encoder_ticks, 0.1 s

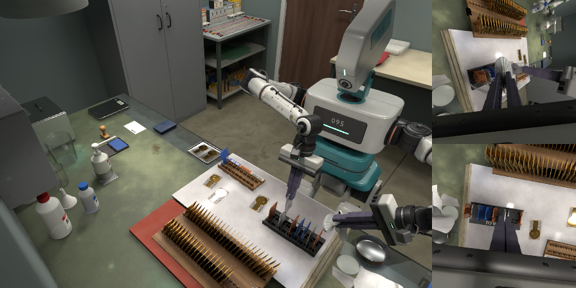R joints 121 10 -103 89 109 -80 75, 471 13 193, 21 2 -98, 1 -100 -2, 1. L joints 85 63 -70 92 131 -74 30, 495 187 223, 10 -79 -61, -1 -61 79, 10. Torso joints 251. Base. Camera 1140 313 942, -57 -55 -60, -68 73 -3
3427,2162,877,3059,3293,1135,2898,1,3019,2768,1246,3098,3538,1210,2392,10,251,0,0,2048

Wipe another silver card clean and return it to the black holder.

3450,2265,894,3106,3322,1143,2836,0,2996,2772,1252,3110,3555,1242,2377,0,251,0,0,2048
